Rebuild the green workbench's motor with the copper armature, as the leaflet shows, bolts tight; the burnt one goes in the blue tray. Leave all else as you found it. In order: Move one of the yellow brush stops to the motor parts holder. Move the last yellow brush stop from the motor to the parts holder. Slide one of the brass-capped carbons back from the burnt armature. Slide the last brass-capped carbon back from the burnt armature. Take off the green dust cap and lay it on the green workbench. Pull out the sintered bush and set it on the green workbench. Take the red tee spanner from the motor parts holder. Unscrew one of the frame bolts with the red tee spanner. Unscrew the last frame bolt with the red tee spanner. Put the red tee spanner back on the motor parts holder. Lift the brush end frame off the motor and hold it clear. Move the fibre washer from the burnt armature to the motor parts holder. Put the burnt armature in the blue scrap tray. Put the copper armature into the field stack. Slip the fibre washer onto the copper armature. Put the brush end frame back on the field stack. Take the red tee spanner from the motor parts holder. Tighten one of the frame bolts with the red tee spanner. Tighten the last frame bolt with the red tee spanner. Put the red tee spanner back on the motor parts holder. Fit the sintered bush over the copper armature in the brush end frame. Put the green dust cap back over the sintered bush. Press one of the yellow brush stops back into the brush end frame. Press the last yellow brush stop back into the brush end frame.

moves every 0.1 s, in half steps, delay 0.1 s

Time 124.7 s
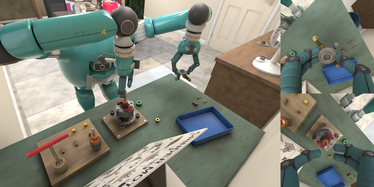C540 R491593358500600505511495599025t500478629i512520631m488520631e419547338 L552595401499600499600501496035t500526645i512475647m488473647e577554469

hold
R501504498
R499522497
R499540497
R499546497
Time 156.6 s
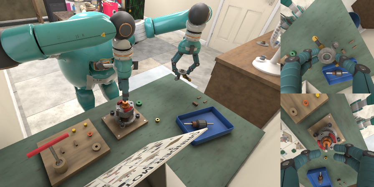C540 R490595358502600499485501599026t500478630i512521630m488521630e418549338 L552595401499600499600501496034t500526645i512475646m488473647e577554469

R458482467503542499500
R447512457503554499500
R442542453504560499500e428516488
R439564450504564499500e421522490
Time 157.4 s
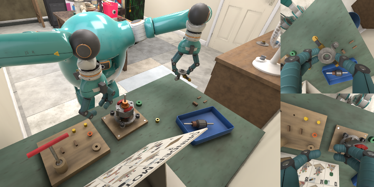C540 R469606340504600502558496581026t500478630i512521630m488521630e392554335 L552595401499600499600501496034t500526645i512475646m488473647e577554469

R472550478502530501500
R487532489500514500500
R495514496
hold
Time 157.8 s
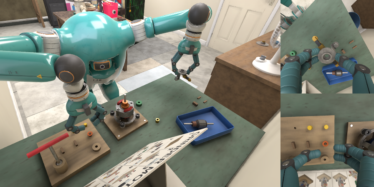C540 R462617335504600503577495564026t500478630i512521630m488521630e384558335 L552595401499600499600501496034t500526645i512475646m488473647e577554469

hold
R500514500
R500528500
R499534502
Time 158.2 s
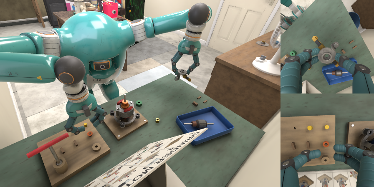C540 R461618335504600503577495564026t500478630i512521630m488521630e384558335 L552595401499600499600501496034t500526645i512475646m488473647e577554469

R499530502
R500526500
R500522500
R500514500
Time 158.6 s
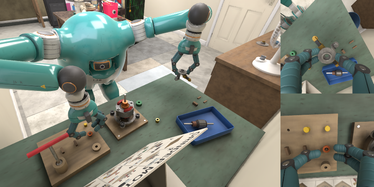C540 R461625335504600503577495564026t500478630i512521630m488521630e384561334 L552595401499600499600501496034t500526645i512475646m488473647e577554469

hold
hold
Rt500504500i500496500m500496500
Rt500505500i500495500m500495500
hold
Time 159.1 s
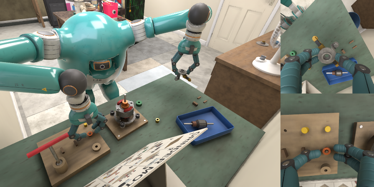C540 R461627335504600503577495564025t500478630i512521630m488520630e384562334 L552595401499600499600501496034t500526645i512475646m488473647e577554469

Rt500503500i500495500m500495500
Rt500503500i500495500m500495500
Rt500503500m500495500
Rt500503500i500495500m500495500
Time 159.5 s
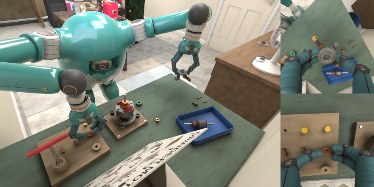C540 R461627335504600503577495564014t500483630i512515630m488514630e384562334 L552595401499600499600501496034t500526645i512475646m488473647e577554469

Rt500499499i500495500m500495500
Rt500499499i500495500m500495500
Ri500495500m500495500
Rt500499500i500495500m500495500
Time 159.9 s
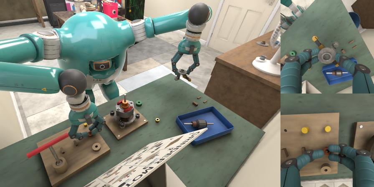C540 R461627335504600503577495564008t500484629i512509630m488509630e384562334 L552595401499600499600501496034t500526645i512475646m488473647e577554469

Rt500502500i500499500m500499500
Rt500505499i500499499m500499499
Rt500506500i500498500m500499500
Rt500502500i500499500m500499500
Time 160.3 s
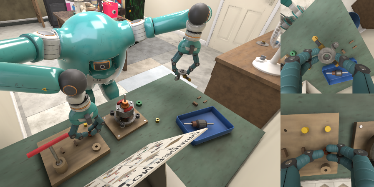C540 R461627335504600503577495564004t500485629i512506630m488505630e384562334 L552595401499600499600501496034t500526645i512475646m488473647e577554469

Rt500503499i500499500m500498500
Rt500502498i500499499m500499499
Rt500504498i500498499m500498499
hold
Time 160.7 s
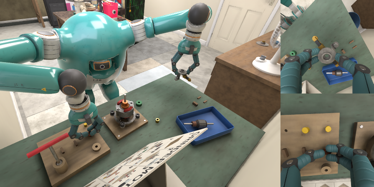C540 R461627335504600503577495564001t500486630i512505630m488504630e384562334 L552595401499600500600501496034t500526645i512475646m488473647e577554469

hold
Rt500501499i500503501m500503501
Rt500497499i500510501m500510501
Rt500495500i500514501m500515501
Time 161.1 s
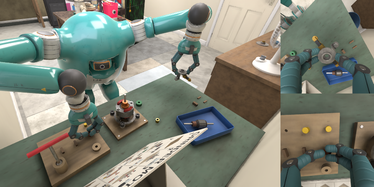C540 R461627335504600503577495564001t500486630i512504630m488504630e384562334 L552595401499600500600501496034t500526645i512475646m488473647e577554469

Rt500495500i500512501
hold
hold
hold
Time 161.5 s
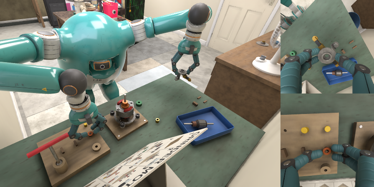C540 R461627335504600503577495564019t500481629i512517631m488517630e384562334 L552595401499600499600501496034t500526645i512475646m488473647e577554469

hold
hold
hold
R500502500
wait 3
Rt500507500i500495500m500495500
hold
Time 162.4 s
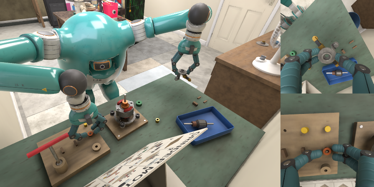C540 R461627335504600503577495564020t500481630i512518631m488518631e384562334 L552595401499600499600501496034t500526645i512475646m488473647e577554469

Ri500495500m500495500
Rt500499500i500494500m500495500 Lm500510497
Ri500495500m500495500
Ri500494499m500495500
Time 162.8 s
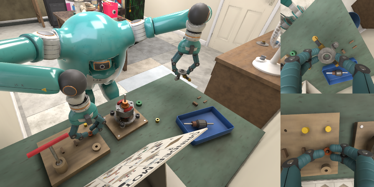C540 R461627335504600503577495564010t500485630i512512631m488513631e384562334 L552595400499600500600501496034t500526645i512475646m488473647e577554469

Ri500494500m500495500
Rt500502499i500499499m500500499
Rt500505498i500499499m500499499
hold
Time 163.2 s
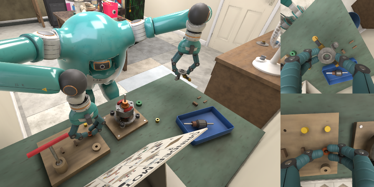C540 R461627335504600503577495564008t500483630i512508632m488509631e384562334 L552595401499600499600501496034t500526645i512475646m488473646e577554469

Rt500505498i500498499m500498499
Ri500497498m500497499
hold
hold
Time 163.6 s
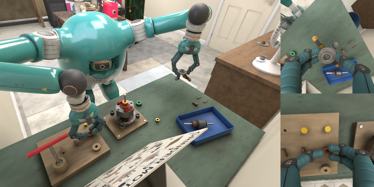C540 R461627335504600503577495564008t500484630i512509631m488510631e384562334 L552595401499600499600501496034t500526645i512475646m488473646e577554469

R500480500
R501460503
R512444508e513474504
R526436517e527470503
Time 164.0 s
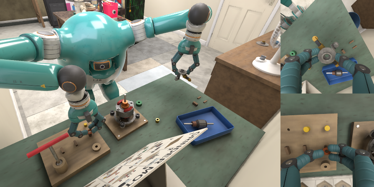C540 R461623335504600503577495564008t500484630i512509631m488510631e384561335 L552595401499600500600501496034t500526645i512475646m488473646e577554469

R544426527e544470500
R556418534e557468500
R559416537e564462505
R559418537e566460510
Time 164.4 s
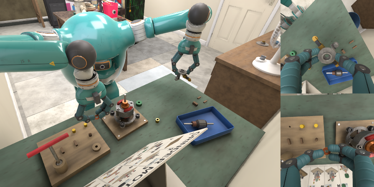C540 R470607340504600503577495564008t500484630i512509631m488510631e393554335 L552595401499600500600501496034t500526645i512475646m488473646e577554469

R559426537e568464512
R559440537e566466516
R561468538
R559498537
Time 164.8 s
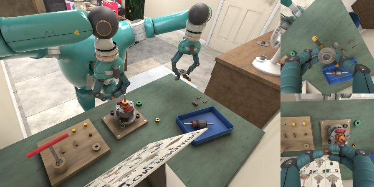C540 R483591349504600503577495564008t500484630i512509631m488510631e408545338 L552595401499600500600501496034t500526645i512475646m488473646e577554469

R545522528
R526532515
R511522506
hold
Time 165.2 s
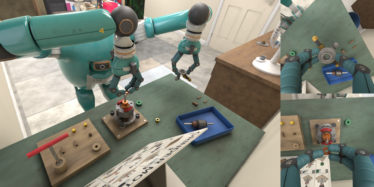C540 R493593355503600503577496564008t500484630i512509631m488510631e418546339 L552595401499600500600501496034t500526645i512475646m488473646e577554469

hold
R491510508
R485518514500502500500
R488518511
